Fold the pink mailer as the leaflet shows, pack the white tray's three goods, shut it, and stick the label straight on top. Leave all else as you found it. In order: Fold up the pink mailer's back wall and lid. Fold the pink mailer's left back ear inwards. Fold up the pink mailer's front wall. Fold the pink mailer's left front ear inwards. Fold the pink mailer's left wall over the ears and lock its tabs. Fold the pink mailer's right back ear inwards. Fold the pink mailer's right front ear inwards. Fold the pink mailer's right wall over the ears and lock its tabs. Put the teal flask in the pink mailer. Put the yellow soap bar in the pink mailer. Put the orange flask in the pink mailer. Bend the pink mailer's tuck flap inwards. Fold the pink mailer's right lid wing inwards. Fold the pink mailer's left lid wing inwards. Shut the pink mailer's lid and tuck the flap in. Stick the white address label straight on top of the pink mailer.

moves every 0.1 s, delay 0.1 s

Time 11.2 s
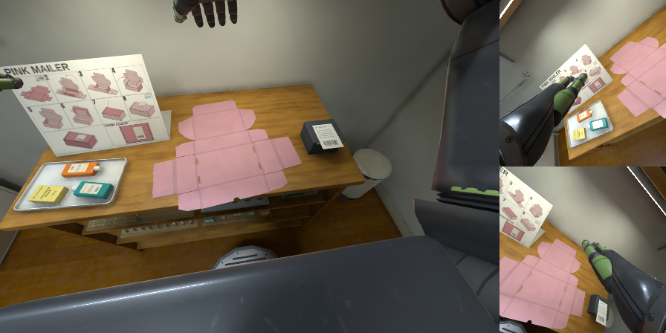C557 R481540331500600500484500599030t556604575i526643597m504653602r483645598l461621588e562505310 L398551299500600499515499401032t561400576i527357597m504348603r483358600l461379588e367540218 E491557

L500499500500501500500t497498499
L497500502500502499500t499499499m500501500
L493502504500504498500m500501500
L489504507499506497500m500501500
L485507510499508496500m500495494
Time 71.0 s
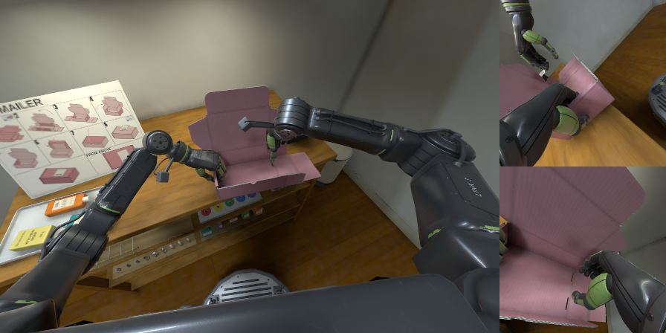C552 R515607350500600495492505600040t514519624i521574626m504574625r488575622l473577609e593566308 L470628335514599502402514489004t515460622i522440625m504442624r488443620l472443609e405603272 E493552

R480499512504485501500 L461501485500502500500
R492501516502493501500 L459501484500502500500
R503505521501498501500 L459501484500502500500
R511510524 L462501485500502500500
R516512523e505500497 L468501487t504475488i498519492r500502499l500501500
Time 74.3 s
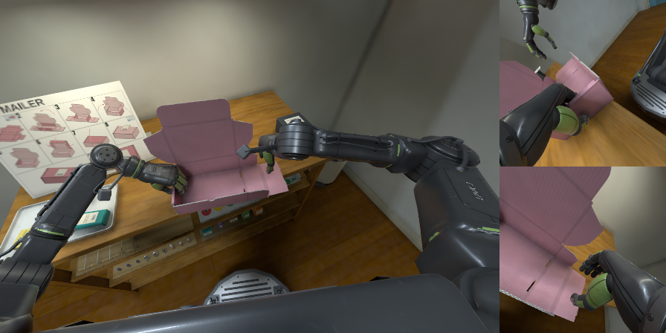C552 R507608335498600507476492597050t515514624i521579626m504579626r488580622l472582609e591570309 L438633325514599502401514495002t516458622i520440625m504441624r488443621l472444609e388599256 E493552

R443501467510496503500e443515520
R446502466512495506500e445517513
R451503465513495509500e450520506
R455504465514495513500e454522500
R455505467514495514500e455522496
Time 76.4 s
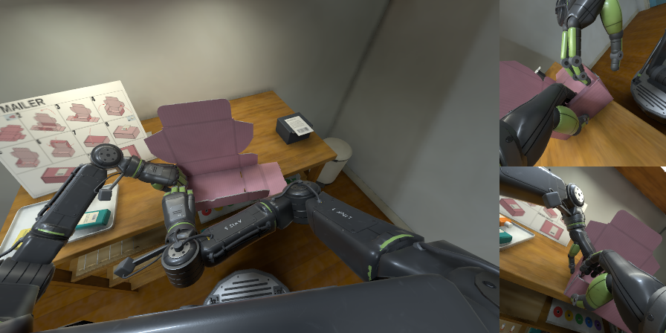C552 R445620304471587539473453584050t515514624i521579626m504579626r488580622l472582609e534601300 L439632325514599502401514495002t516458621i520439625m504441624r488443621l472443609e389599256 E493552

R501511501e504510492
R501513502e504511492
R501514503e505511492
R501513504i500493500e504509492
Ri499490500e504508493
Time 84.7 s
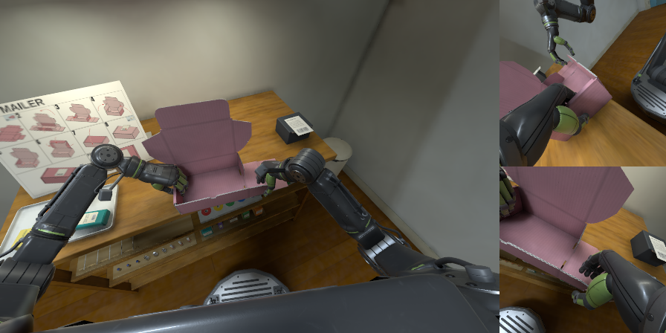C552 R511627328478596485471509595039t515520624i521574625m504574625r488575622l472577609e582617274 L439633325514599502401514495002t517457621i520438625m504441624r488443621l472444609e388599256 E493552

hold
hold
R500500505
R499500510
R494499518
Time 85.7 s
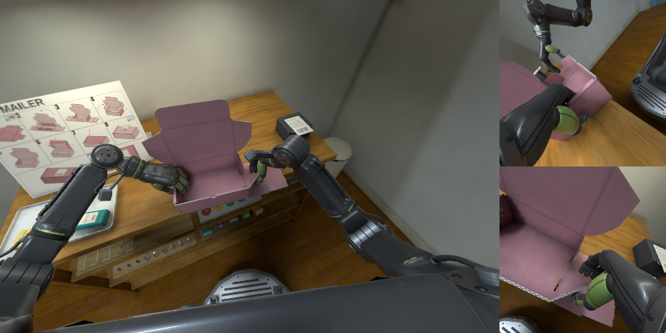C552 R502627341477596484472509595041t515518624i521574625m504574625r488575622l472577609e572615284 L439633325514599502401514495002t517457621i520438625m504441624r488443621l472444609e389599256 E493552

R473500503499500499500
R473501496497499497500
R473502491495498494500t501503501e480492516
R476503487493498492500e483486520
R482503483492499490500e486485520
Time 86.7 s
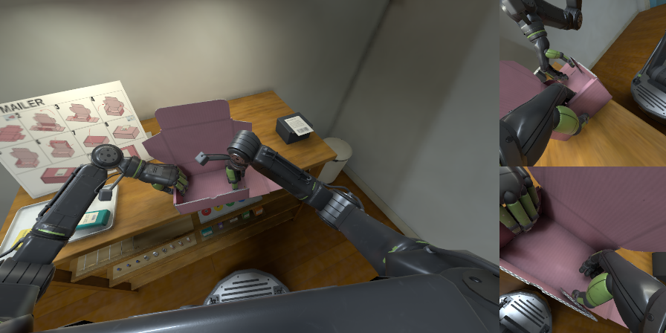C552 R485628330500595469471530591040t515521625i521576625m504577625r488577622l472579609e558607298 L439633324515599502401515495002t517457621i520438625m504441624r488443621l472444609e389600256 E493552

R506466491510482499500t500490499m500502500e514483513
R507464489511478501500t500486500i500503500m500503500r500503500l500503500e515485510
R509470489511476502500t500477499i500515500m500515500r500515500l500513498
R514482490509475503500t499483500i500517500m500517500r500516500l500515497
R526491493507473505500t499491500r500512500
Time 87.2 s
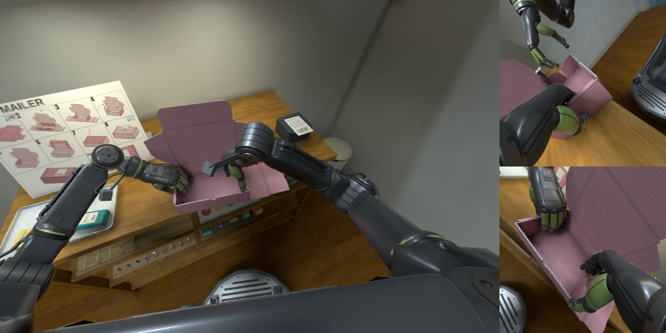C552 R489612325507599490439512578072t516501624i521589626m504588625r488589622l472591608e566598304 L439633325515599502401515495002t516457621i520438625m504440625r487442621l472443609e389600256 E493552

R540499496505470507500r500505500
R555504499504468508500
R564505502503468510500
R565505503503471512500
R562506504504477514500
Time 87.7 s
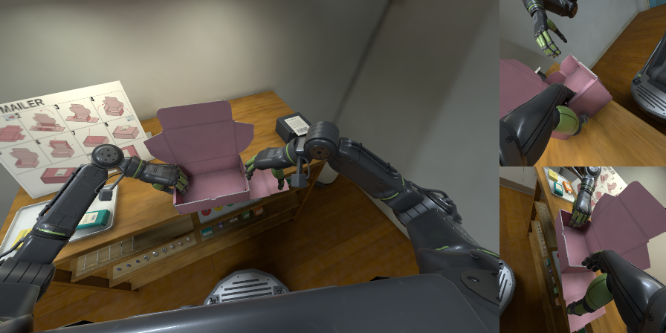C552 R517613324492600501405492529085t515496624i521596625m504597625r487597622l472597606e606592284 L439633325515599502401515495002t516457621i520438625m504440625r487442621l472443609e388600256 E493552

R554511504505485517500
R547517504504491520500e530491450
R542526504503494525500e514507454
R540535504503496529500e499524459
R534542504504498531500
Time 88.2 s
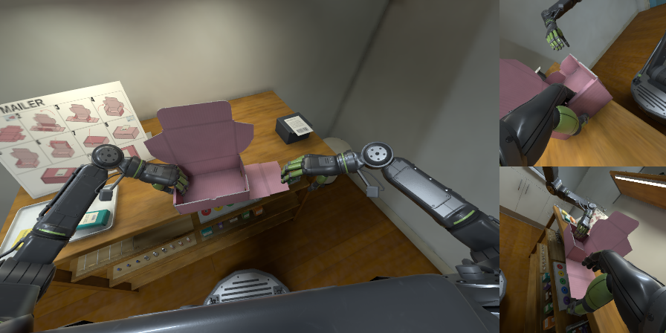C552 R540622326457590505411456512085t515496624i521596625m504597625r487597622l472597606e620588263 L439633325515599502401515495002t516457621i520438625m504440625r487442621l472443609e388600256 E493552

R526548503504500531500
R513554503505504529500
R501558503505507526500
R491553504504508520500
R484543506503507514500
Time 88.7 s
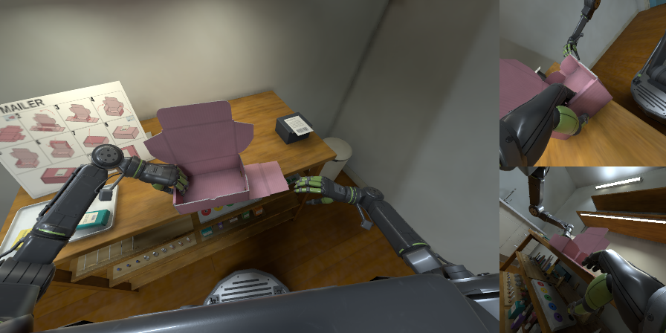C552 R549648328418555517446417511085t515496624i521596625m504597625r487597622l472597606e603612253 L439633325514599502401514495002t516457621i520438625m504440625r487442621l472443609e388600256 E493552

R475528506501504507500e472515513
R468514504500501502500e482508505
R474505502e490505501
R488501500
R497500500
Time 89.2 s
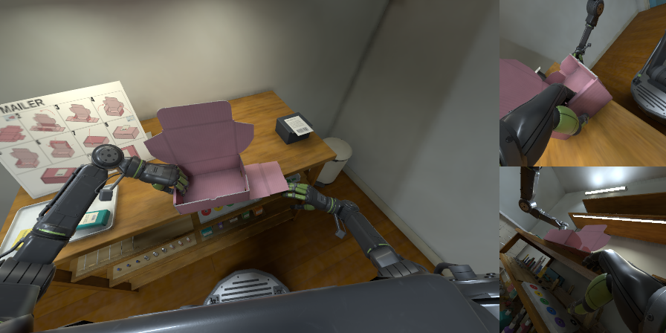C552 R538658331415547523455412512085t515496624i521596625m504597625r487597622l472597606e589620258 L439633325515599502401515495002t516457621i520438625m504440625r487442621l472443609e389600256 E493552

hold
Rt500503500i500497500m500497500r500499500l500498501
R498493499t500505500i500495500m500495500r500496500l500496502
R497483496t500505500i500495500m500495500l500496502
R495472494t500502500i500499500m500499500r500495500
R493464494t500509500i500495500m500497500r500492500l500496501
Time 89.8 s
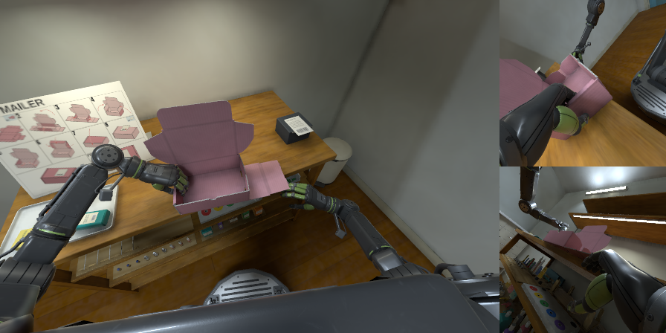C552 R537653329415547522455412512075t515501624i521591625m504592625r488594622l472593608e592619253 L439633325514599502401515495002t516457621i520438625m504440625r487442621l472443609e388600256 E493552

R489459497500498498500t501518500i500490500m500495500l500495501
R486457502499495496500t501527498i500485500m500492500r500495500e520488500
R481458507498491494500t502526496i500484499m500490499r500494500l500496499e519485516
R477459511498488493500t502525493i500482497m500486498r500494500l499497499e513485529
R473463515499486493500t499487501i500503500m500496500l500496499e503487539
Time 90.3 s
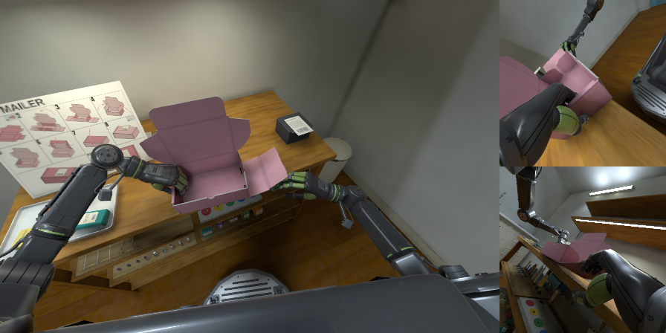C552 R531633329416552516449415510037t516528623i521576625m504583625r488585622l473584611e600614253 L439633325514599502401514495003t516457621i520438625m504440624r488443621l472444609e388600256 E493552

R469468517499485493500m500501501l499500499e494489546
R464471517500485493500t498480504m500504502e486489550
R460474515500485492500m500503501l500501500
R461481511501486491500
R466489506502489490500m500503500
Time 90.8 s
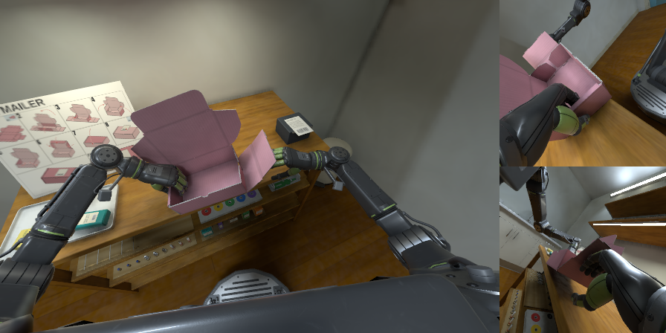C552 R512616336424565491436424492049t515515625i521579625m504578625r488580622l472582609e593607282 L438633324514599502401514494003t517460622i520441625m504443623r488445620l472444609e388599256 E493552

R472494501502493490500
R476496499502496489500
R478501497503498485500
R478507496505499480500
R479512495505499477500m500506501
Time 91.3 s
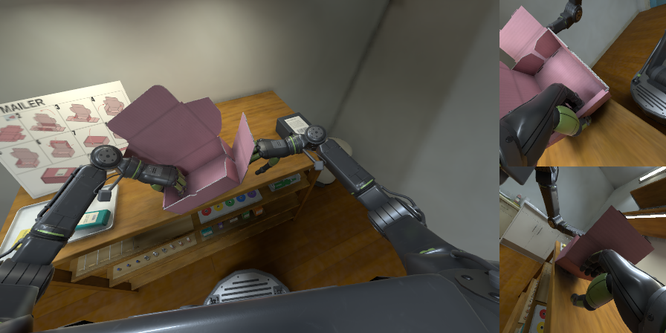C552 R500614336440579486423438483048t515514625i521579625m504576625r488580622l473582609e588603291 L438634324515599501401515494005t517463623i520443624m504443623r488445620l472444609e389600255 E493552

R480516495505500476500m499510502
R482522494505499476500m499513502e488484521
R483528493505497476500t500503499i500498500m499511502r500498500l500498500
R482532492504494477500t500504499m500507501r500496500l500495500
R497496501499500502500t500504500 L499498501500500499500 B500500500
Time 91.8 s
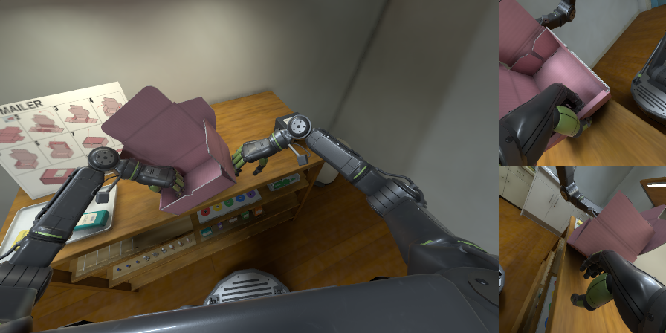C552 R496621337471596496406471480042t515515624i521578625m504567625r488578622l473582609e585595299 L435635324515599502401515493004t519466624i519447622m504447622r488445620l472444609e386600254 E493552

R498499500500500500500t500501500m500510501r500503500l500498500 Lt500465485i501508497l501501500
Rm500510501r500503500l500501500 Lt500468486i501512495
Rt500499500m500508501 L506497500500501501500t500469486m500502499
Rm500512501r500503500
R498502496t500501500i500498500m500511501r499500500l500499500 L506498499
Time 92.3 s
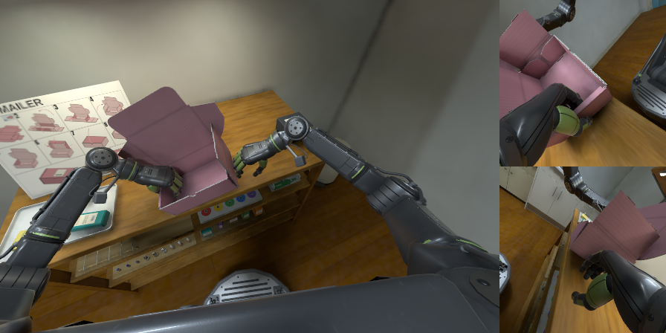C552 R497623338475597497405475480039t515518624i521577625m504567624r488575622l473578609e587594298 L435634324516599501402516493003t520466624i522447623m504448622r488445620l473445609e388599253 E493552

R500504497499498498500m500512502r500499500
R502507498i500498500m500513502
R505509498499499498500m500513502l500499500
R506510499499499497500
R507510500499498497500m501510501
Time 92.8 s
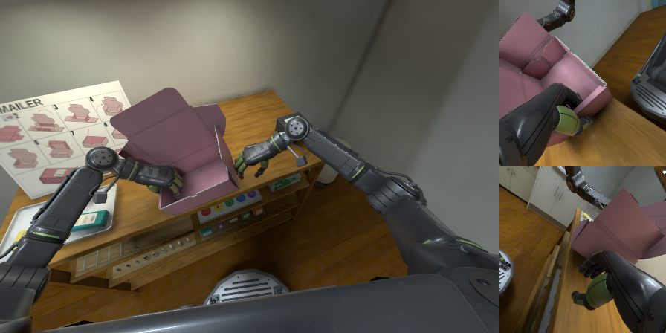C552 R500625338477597495405476479041t515519624i521574625m504575625r488575622l472577609e588594298 L436634323516599501401516493003t520466624i522447623m504448622r488445620l473445609e388599253 E493552

R507511500500498497500
R508512500501498497500m500505500
R509511500501498496500m500503500 Li498514494
R510509501m500501500
R509506501500500498500m500499500 Lt498471487i497516493
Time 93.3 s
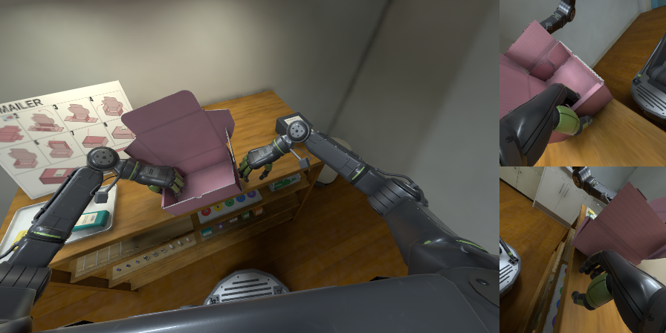C552 R504630339481598495405481477043t515519624i521574625m504580626r488575622l472577609e588595297 L436634324516599501402516494003t521464624i523445624m504447622r488445620l473445609e388599253 E493552

R508505501m499498500
R506503500500500499500m499498499
R504501499m500498499
Rm500498499 Lt500474488i500518492m500505498
Rm500498500
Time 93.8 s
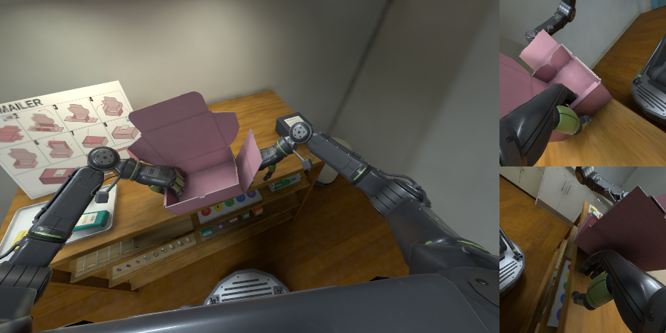C552 R507633339483598495404483477042t515519624i521574625m504577625r488575622l472577609e589595297 L437634323516599501402516494003t519462624i519444624m504445623r488445620l473445609e388599254 E493552

hold
hold
hold
R500498498
hold
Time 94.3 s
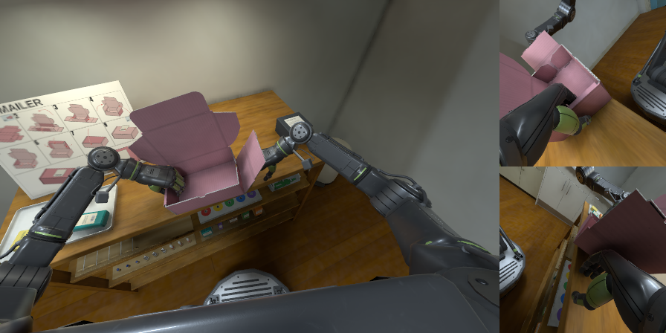C552 R507633339484599495404483477040t515519624i521574625m504574625r488575622l472577609e589595297 L437634323516599501402516494003t518462624i516444624m504445623r488445620l473445609e388599254 E493552

hold
R501499499
hold
Rt500498500i500502500m500503500r500503500l500502500
R506499498500502503500m500504501
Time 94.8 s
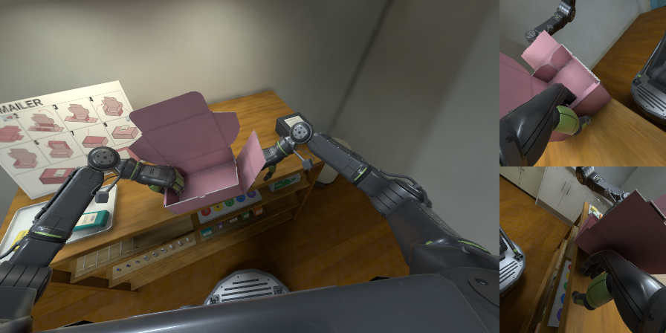C552 R507633339483598495404483477041t515519624i521575625m504575625r488575622l472577609e589595297 L437634324516599501402516494003t518462624i516444624m504445623r488445620l473445609e388599254 E493552

R512499496500504507500r500502500l500502500
R518499494499506511500
R522499493498508514500t500495500i500505500m501506500r500504500l500505500
R523499493498509516500t500493500i500507500m500507499r500507500l500507500
R522499492498508517500m500505499l500505500 Lt501475489i504519491m501506497
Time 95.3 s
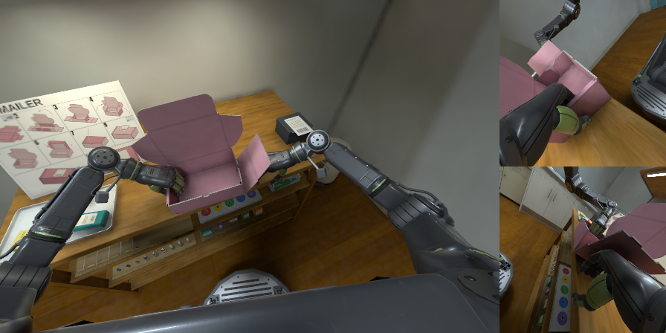C552 R515632337466594496407465487050t515515624i521579625m504581626r488580622l472582610e597597288 L437634324516599501402516494002t518462624i516443624m504445623r488445620l473445609e388599254 E493552

R521500491499508519500r500503500l500502500
R521501491499508520500
R521501490500508521500
R518501490500508521500t500498500i500502500m500502500r500502500l500502500
R512501490501507519500 Lt500477490
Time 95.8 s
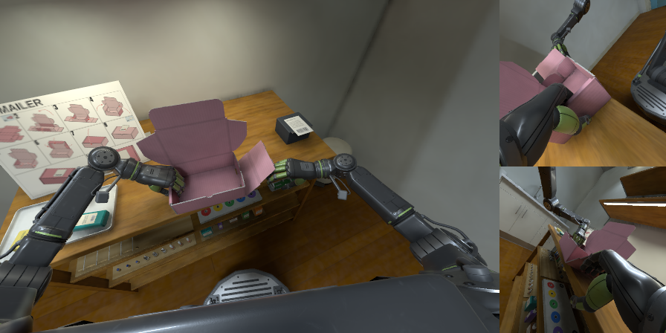C552 R526632332431573503428431503059t515510624i521584625m504584625r488584622l472586609e605605266 L437634324516599501401516494002t518461623i516443624m504445623r488445620l473445609e388599254 E493552

R507500490501507517500m500501500e496513475 Lt500481492i503517492m500505497
R503499490501506514500 Lt500493498i502506498m500502499
R500498491501506511500 Lt500501500i500499500m500499500r500499500l500499500
R499499494501504506500 Lt500503500i499497500m500497500r500497500l500497500
R499499497 Lt500505500i499496500m500495500r500494500l500494500
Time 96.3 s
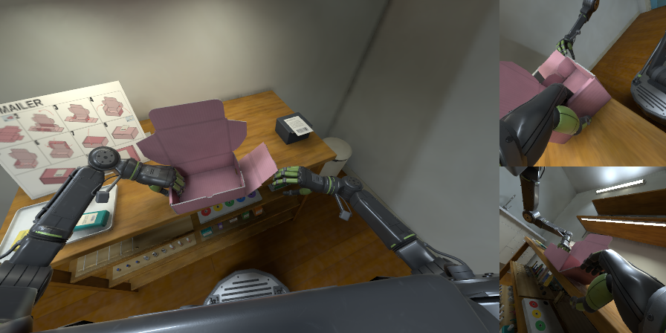C552 R527632329417555513446416508061t515509624i521585625m504585625r488586622l472588609e603611255 L437634324516599501401516494007t518464624i516441625m504443624r488444620l473443609e388600254 E493552

Lt498515500i500486500m500488501r500487501l500488500
L500498499i502490500m500488501r500487501l498486500
L500493499t498509500r500490501l500489500
L499487499i503498501m501497501l500494500
L499480499i503499501
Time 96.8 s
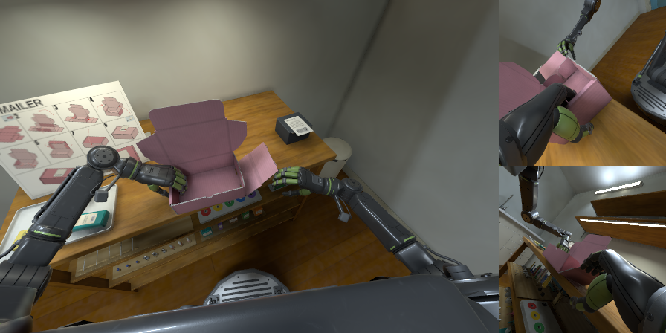C552 R527631329417555513446416508061t515509624i521585625m504585625r488586622l472588609e603611255 L437633324516599501402516494033t516478624i518429625m504430625r488429621l472428609e388599254 E493552

L499473499
L500465502500499502500m500499500
L501460505500498504500t499500501
L506468507499497506500
L514480507499496507500
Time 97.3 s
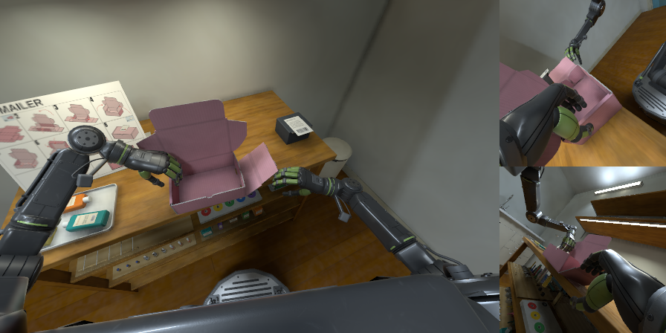C552 R527631329417555513446416508061t515509624i521585625m504585625r488586622l472588609e603611255 L436616326512599502401512492035t515478624i521429626m504428625r488428621l473427609e386594258 E493552

L527492508499496506500
L538500509499496504500
L533512507500497504500
L520525504500498503500
L509535501500498502500
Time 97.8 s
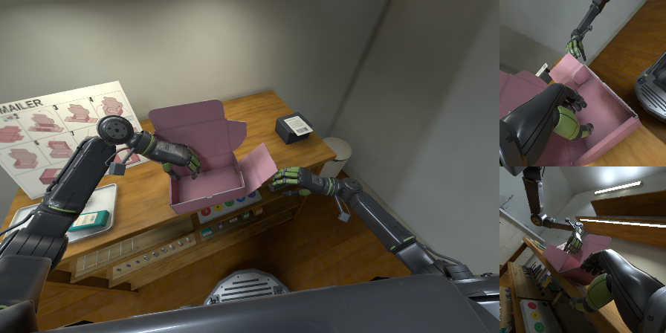C552 R527632329417555513446416508061t515509624i521585625m504585625r488586622l472588609e603611255 L451619330502600500401502485035t515478625i521429626m504428625r488428621l473426609e393595268 E493552

L505541500500499502500
L502532500
L501521500
L500514499
L500512499
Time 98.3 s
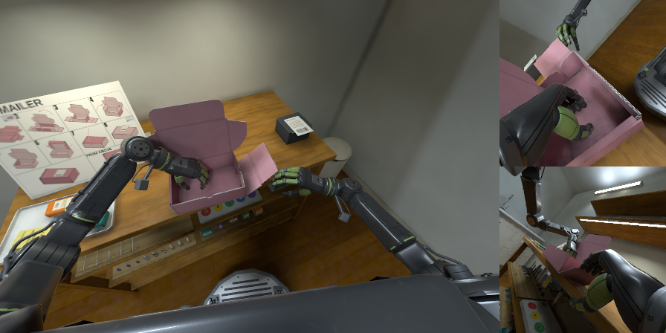C552 R527631329417555513446416508061t515509624i521585625m504585625r488586622l472588609e603611255 L453634330500600500401500484035t515478625i521429626m504428625r488428621l473426609e395600265 E493552

L499508499
L499505499
L499505499
Lt500499499
Li501500500
hold
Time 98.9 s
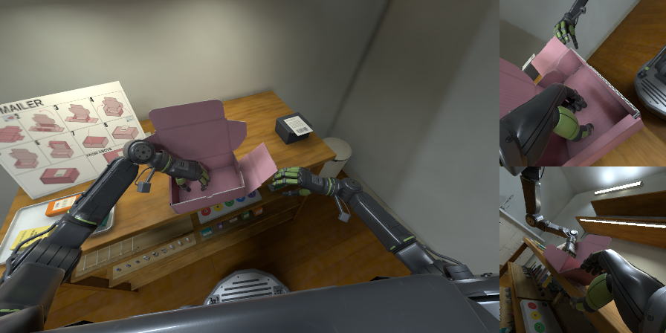C552 R527631329417555513446416508061t515509624i521585625m504585625r488586622l472588609e603611255 L453636331500600501401500484035t515479624i521429625m504428625r488428621l473426609e396601265 E493552

hold
Li500499500
hold
R498499500
Lt500498500i500501500m500501500
Lt500494500i500503500m500502500
Lt500491499i500504500
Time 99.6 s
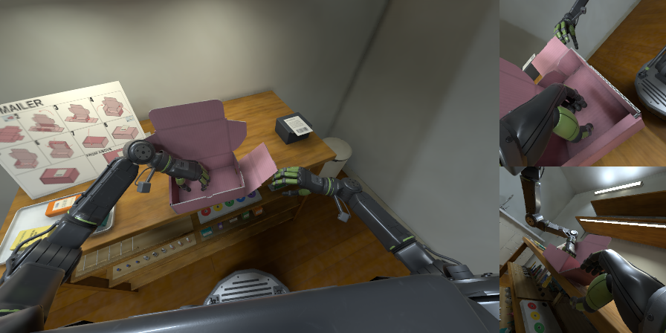C552 R526631329417555513446416508061t515509624i521585625m504585625r488586622l472588609e603612255 L453636331501600501401501484034t515478624i521429625m504428625r488428621l473426609e396601265 E493552

R500499499 Lm500502500
R499499503500498500500i500499500m500499500r500499500l500499500 Lt500496500i500503500
R498499510500495500500 L498505498t500507501i500498500m500498500
R496499516500492500500 L498506498
R496499516500492500500 Lt500508501
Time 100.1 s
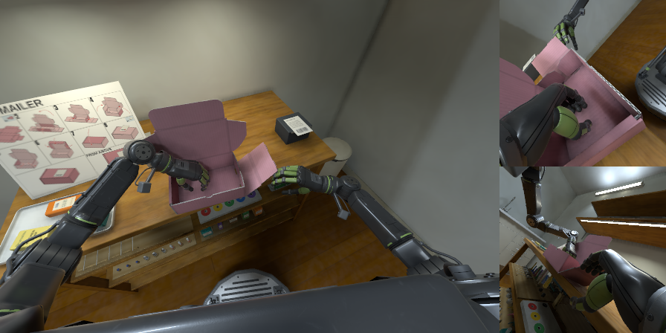C552 R526631331417554510446416506061t515509624i521584625m504585625r488585622l472587610e601612259 L453636331501600501401501484025t515471623i521431625m504430625r488428621l473426609e396601265 E493552

R497499509 L497506498t500508501i500497501
Lt500509501
Li499497501
L499499499500500500500t500508501i499496501
hold
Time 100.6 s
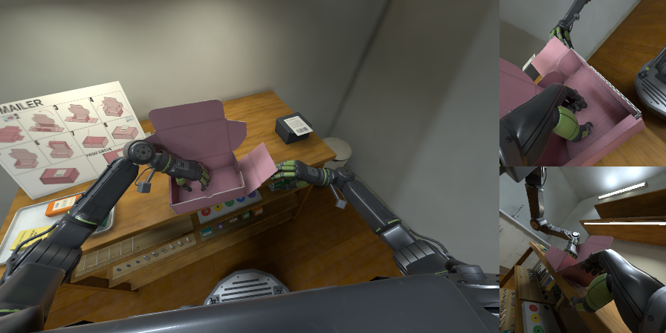C552 R525631335416554504446416502060t515509624i521584625m504584625r488585622l472587609e598612266 L453636331501600501401501484032t515476624i521430625m504429625r488428621l473426609e396601265 E493552

L500500500t500503501
Lt500498500i501500500
Lt499497500
Lt499496500
R499499502500498500500 L499503498i500501500
R498500506500496500500t500502500i500498500m500499500r500499500 L498507497t499496500
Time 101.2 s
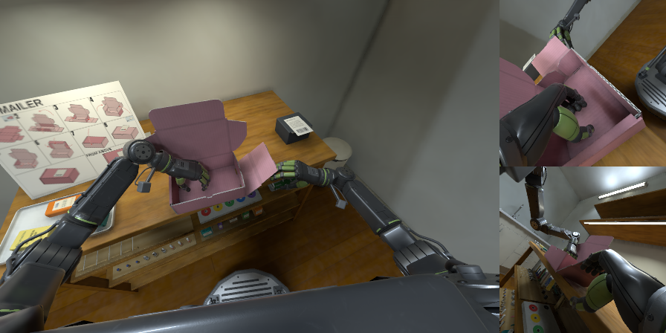C552 R525631334416554504446416502060t515509624i521584625m504584625r488585622l472587609e598612266 L453636331501600501401501484038t515481625i521427626m504428625r488428621l473426609e396601265 E493552

R495496509500495499500t500505500r500496500l500496500 L498509497499500501500t499496500
R491491509500494498500t501514500i500493500m500497500 Lt500495500i500502500
R486484508500494498500t500505500i500497500m500499500 L498510498
R481479507500494498500t501512499i500492500m500495500r500498500l500499500 Lt500495499
R479477505500494496500t500496500i500501500m500497500 Li500503500
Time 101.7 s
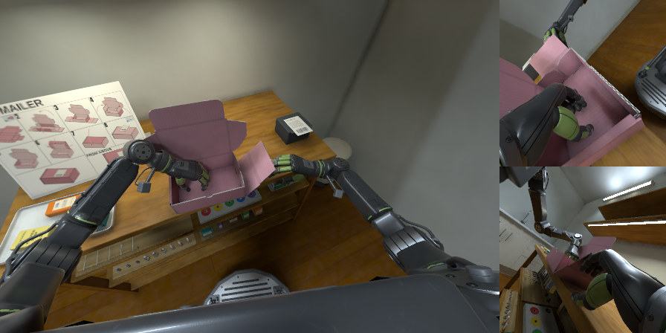C552 R521628339417556496444417497047t515518624i521579625m504582625r488581622l472583610e594610275 L452636331500600501401500484037t515480625i521427626m504428625r488428621l473426609e395601265 E493552

R478479503500495495500 Lt500494499
R479481503501495495500i500503500
R478483502501494495500 Li500504499
R476484501501494494500e492490520
R475487501501493494500e490489521
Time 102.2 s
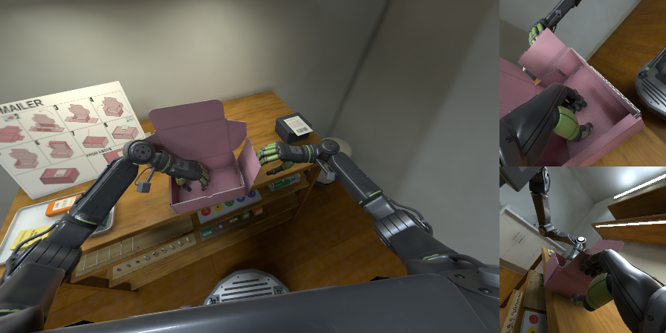C552 R510618340423562488438422490049t515515624i521579625m504579625r488580622l472582610e590607284 L453636331501600501401501484034t515477624i521428625m504428625r488428621l473426609e396601265 E493552

R476490500501493493500
R476494499502493492500 Li500505500
R476496498503495490500 Lt501498500
R476498496503497488500
R478502495504498485500 Li499505500
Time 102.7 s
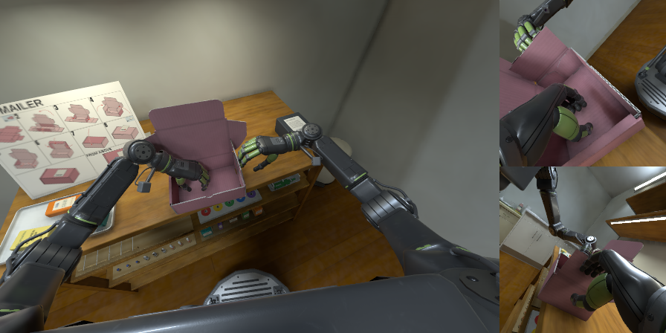C552 R498614340435573481430432480049t515515624i521578625m504579625r488580622l472582610e584601294 L453636331500600501401501484034t515477624i521427625m504428625r488428621l473426609e396601265 E493552

R479508494506499481500 Li499505500
R481512494507500478500i500504500 Lt501498500i499505500
R485515496507501477500
R489518497507500478500i500503501m500502501 Li500505499
R494520499506499481500t500501500i500500501m500501501r500499500
